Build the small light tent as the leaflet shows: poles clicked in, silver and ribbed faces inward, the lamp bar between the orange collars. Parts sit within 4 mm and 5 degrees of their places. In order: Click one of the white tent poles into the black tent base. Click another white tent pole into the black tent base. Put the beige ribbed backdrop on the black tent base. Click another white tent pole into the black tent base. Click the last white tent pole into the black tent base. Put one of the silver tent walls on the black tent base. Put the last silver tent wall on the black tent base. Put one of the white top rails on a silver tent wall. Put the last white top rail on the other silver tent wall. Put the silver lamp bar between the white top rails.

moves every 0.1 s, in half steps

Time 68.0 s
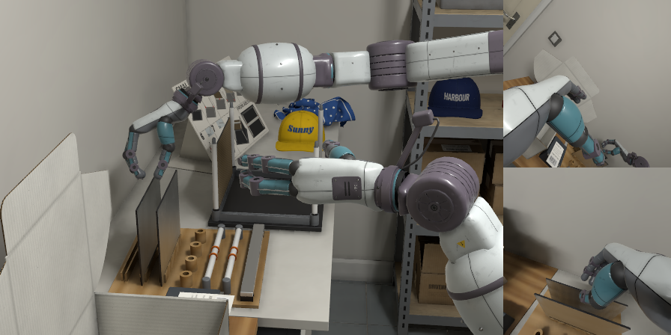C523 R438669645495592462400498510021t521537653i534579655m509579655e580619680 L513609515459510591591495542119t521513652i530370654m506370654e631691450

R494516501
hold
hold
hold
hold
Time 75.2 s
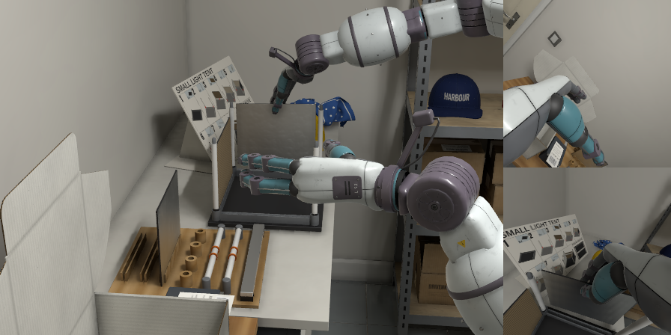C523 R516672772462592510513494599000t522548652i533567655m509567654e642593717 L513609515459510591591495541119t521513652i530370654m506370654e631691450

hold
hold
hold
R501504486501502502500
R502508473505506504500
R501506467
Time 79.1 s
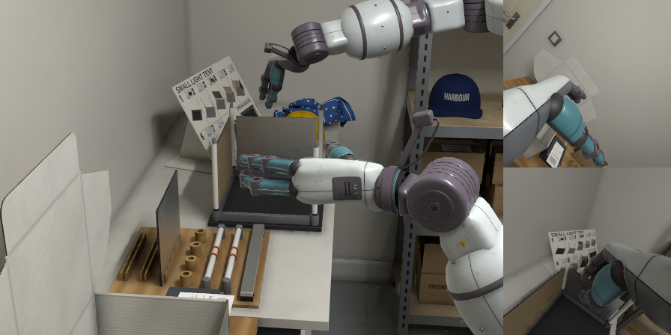C523 R509656740471595513486482597021t522537653i534579655m509579654e643591718 L513609515459510591591495541119t521513652i530370654m506370654e631691450

R466496392511466484500e474506495
R464498393510466482500
R460500394510466482500
R457504397510466482500
R453504398510464482500
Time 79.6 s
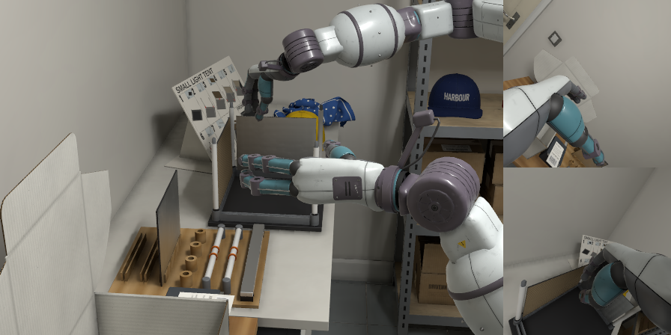C523 R499656714481597516456477587021t522537653i534579655m509579654e634594715 L513609515459510591591495541119t521513652i530370654m506370654e631691450

R451504399510466482500
R448506401510466482500e436520478
R443510401511466484500e432516476
R440512403511466484500
R438514404510466482500
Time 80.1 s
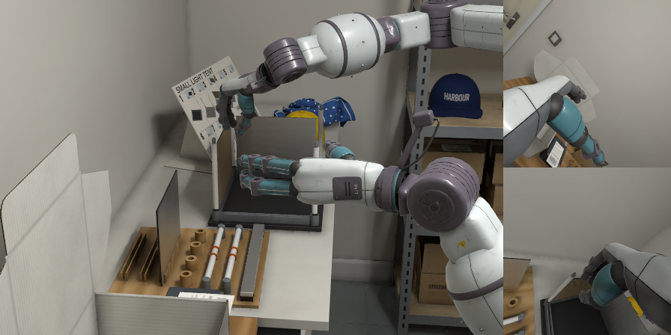C523 R486658689491597522429478567021t522537653i534579655m509579654e617599710 L513609515459510591591495542119t521513652i530370654m506370654e631691450

R435516406510466482500
R433518407510466485500
R428520408510466485500e420514452
R425520410511466484500e419510446
R423520411511466484500e418510442
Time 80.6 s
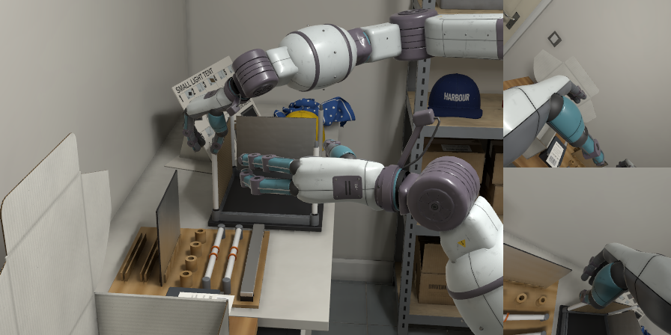C523 R469662667498596529410486541021t522537653i534579655m509579654e597604698 L513609515459510591591495542119t521513652i530370654m506370654e631691450

R426524411511466484500e421512438
R427524413510466485500e424510436
R432520417510468485500e429506435
R440518427509472488500e438506439
R451520441508476490500e452506447
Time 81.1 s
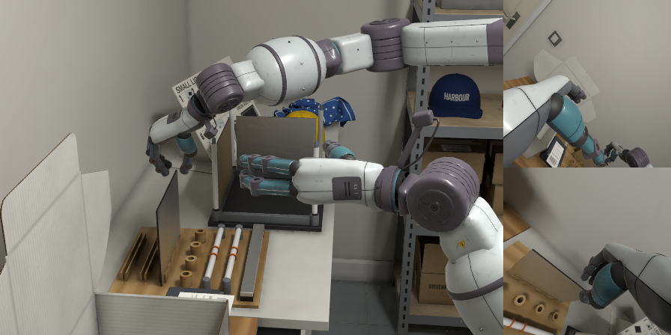C523 R452668647503593538401497515021t522537653i534579655m509579654e578606681 L513609515459510591591495542119t521513652i530370654m506370654e631691450

R465520461503484493500
R480520479501492497500
R493520492500496500500
hold
R501500502
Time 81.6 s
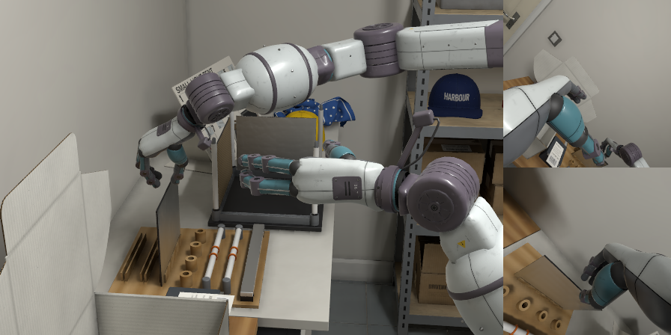C523 R448671643502592539400499509021t522537653i534579655m509579654e573608675 L513609515459510591591495541119t521513652i530370654m506370654e631691450

hold
hold
R499520498t500501500i500497500m500499500
R499540498501500502500t500505500i500494500m500495500
R502554499i500494500
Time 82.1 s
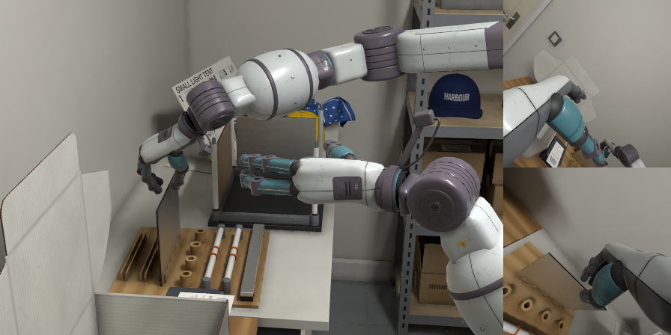C523 R448677642502592539400498509015t522540653i534575655m509576654e573609675 L513609515459510591591495541119t521513652i530370654m506370654e631691450

R500544500t500504500i500494500m500495500
R500526500t500504500i500494500m500495500
Rt500504500i500494499m500495500
R500500500500500500500t499504500i500494499m500495500
Rt499504500m500495500
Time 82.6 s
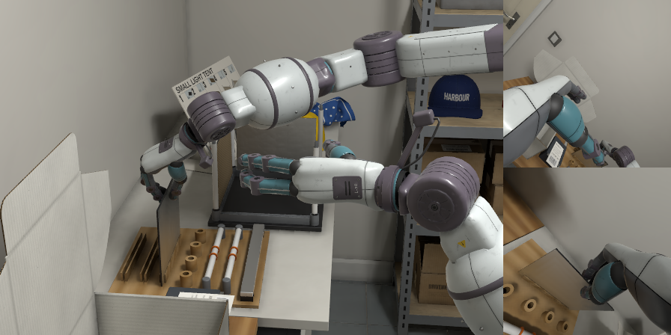C523 R448681642502592540400498509003t522545654i534567655m509569654e573612674 L513609515459510591591495541119t521513652i530370654m506370654e631691450

Rt499500500i499500500m500495500
Rt501508497i499497498m499497498
Rt502517494i498492497m499495496
R500500500t503524491i498489496m499492495
hold
Ri497489496m499491496
hold
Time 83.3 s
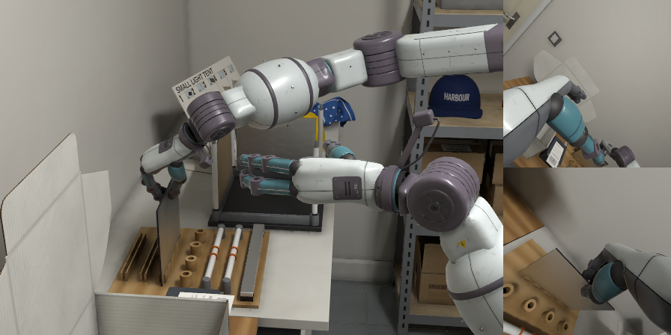C523 R448681642502592540400498509000t522548653i534566654m509567654e573612674 L513609515459510591591495541119t521514652i530370654m506370654e631691450

R500482500
R500450500e498474508
R507428503500494500500e509462523
R522428510500482500500
R536450518500470500500
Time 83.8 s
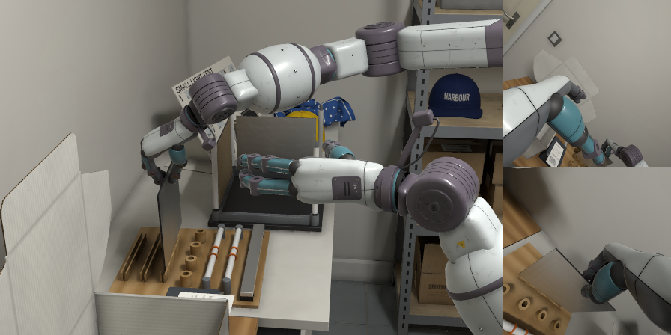C523 R450670643499592540400498504000t521548653i533566655m509567654e575607679 L513609515459510591591495541119t521513652i530370654m506370654e631691450

R543468521500464500500
R544482523497462499500
R544486523497460499500
R544486523497460499500
R544486523497460499500
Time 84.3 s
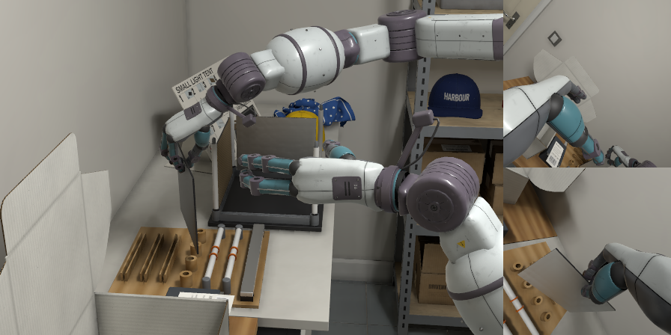C523 R460664648486592537404497471000t521548653i533566655m509567654e590603693 L513609515459510591591495541119t521513652i530370654m506370654e631691450

R546490526497462499500
R548492530497462499500e562476545
R548496534499460498500
R549496536497460499500
R550498537497460499500
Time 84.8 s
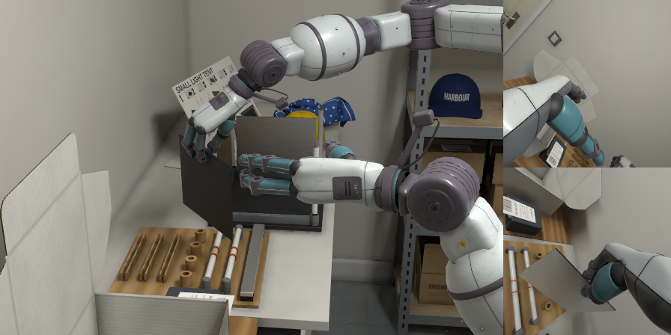C523 R471662655475592531419497441000t521548653i533566655m509567654e606598704 L513609515459510591591495541119t521513652i530370654m506370654e631691450

R551500539498462501500
R553504543498462501500
R557510548497462499500
R557512552497460499500
R558512554497460499500
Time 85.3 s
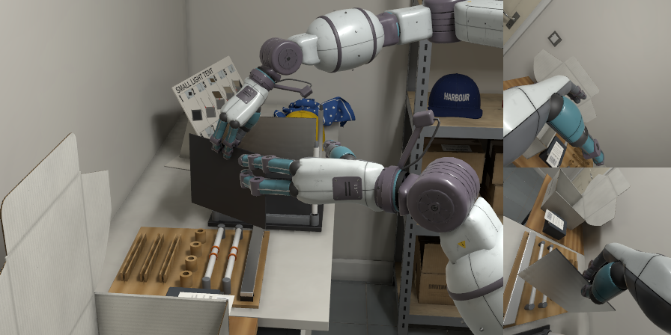C523 R484662665465592520443496418000t521548653i533566655m509567654e621596712 L513609515459510591591495541119t521513652i530370654m506370654e631691450

R560516557499460498500
R561518559499460498500
R559520560499462498500
R558522558497464499500
R552520553499468498500
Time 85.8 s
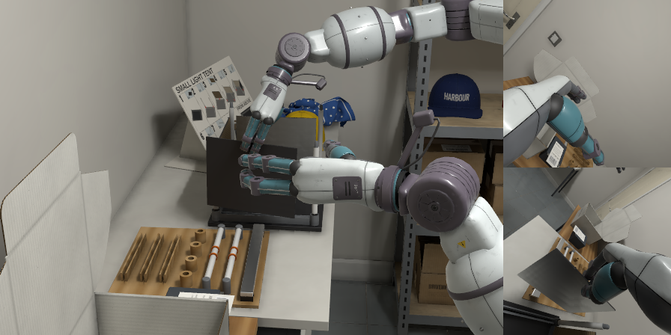C523 R499667678460592507474496404000t521548653i533566655m509567654e632595715 L513609515459510591591495541119t521513652i530370654m506370654e631691450

R546522545499474498500
R530522531499482498500
R516526519499490498500
R507520508
hold
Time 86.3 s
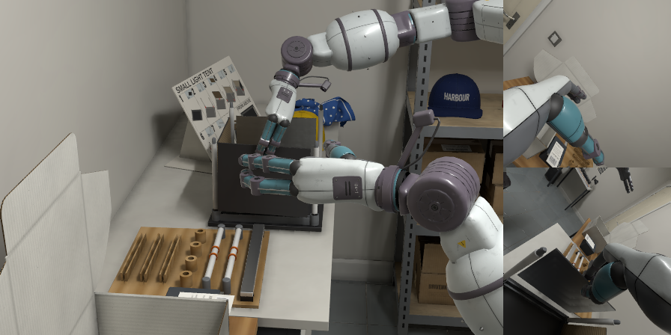C523 R506672685460592500487495401000t521548653i533566655m509567654e635596716 L513609515459510591591495541119t521513652i530370654m506370654e631691450

R501502502502500499500
hold
hold
R501506513498498497500
R500512528497496495500
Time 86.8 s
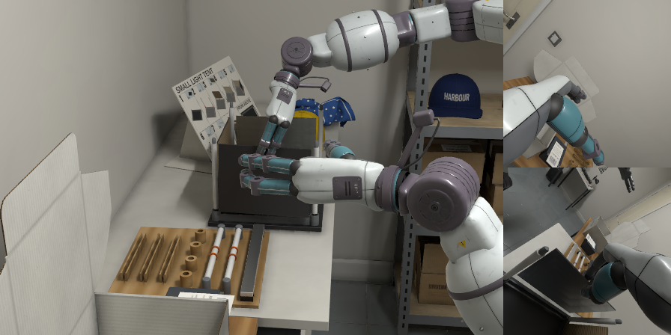C523 R506672686461592500488495401000t521548653i533566655m509567654e634596716 L513609515459510591591495541119t521513652i530370654m506370654e631691450

R501512532498496497500e486500497
R501510525
R501510513
R503522505
R502528499500500500500t502521492i498488495
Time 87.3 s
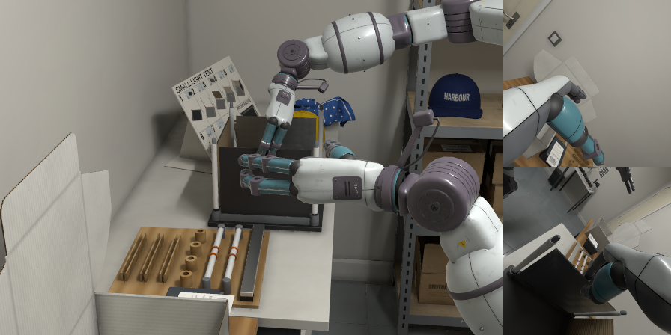C523 R507676691463593499490494401000t521548653i533566655m509567654e632597715 L513609515459510591591495541119t521514652i530370654m506370654e631691450

R500530500498500501500
R500522500
hold
R500504500
hold
